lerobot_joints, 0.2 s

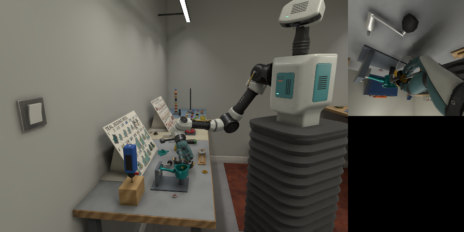R joints 13 27 88 80 -90 125, 474 -201 869, 38 93 -1, -29 11 -95, 24, tips 14 27 124, 23 66 125, 6 66 125, -10 40 59, -21 39 54. Torso joints 390. Base. Camera 852 628 1300, -37 -91 -21, -92 38 -2
{"j1.pos": 13.1, "j2.pos": 26.6, "j3.pos": 87.6, "j4.pos": 80.3, "j5.pos": -89.6, "j6.pos": 125.2, "grip.pos": 25, "thumb_x.pos": 14.2, "thumb_y.pos": 27.1, "thumb_z.pos": 124.0, "index_x.pos": 23.0, "index_y.pos": 65.7, "index_z.pos": 125.1, "middle_x.pos": 5.6, "middle_y.pos": 66.2, "middle_z.pos": 125.0, "ring_x.pos": -9.6, "ring_y.pos": 40.4, "ring_z.pos": 59.5, "little_x.pos": -21.4, "little_y.pos": 39.4, "little_z.pos": 54.1, "t1.pos": 389.7, "forward.pos": 0.0, "left.pos": 0.0, "turn_left.pos": 0.0}

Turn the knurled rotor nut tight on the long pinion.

{"j1.pos": 2.4, "j2.pos": 25.4, "j3.pos": 102.3, "j4.pos": 65.3, "j5.pos": -71.7, "j6.pos": 110.6, "grip.pos": 26, "thumb_x.pos": 14.2, "thumb_y.pos": 27.1, "thumb_z.pos": 123.9, "index_x.pos": 23.2, "index_y.pos": 65.2, "index_z.pos": 125.0, "middle_x.pos": 5.6, "middle_y.pos": 66.2, "middle_z.pos": 124.9, "ring_x.pos": -9.6, "ring_y.pos": 40.4, "ring_z.pos": 59.5, "little_x.pos": -21.1, "little_y.pos": 39.4, "little_z.pos": 54.2, "t1.pos": 389.6, "forward.pos": 0.0, "left.pos": -0.1, "turn_left.pos": 0.0}
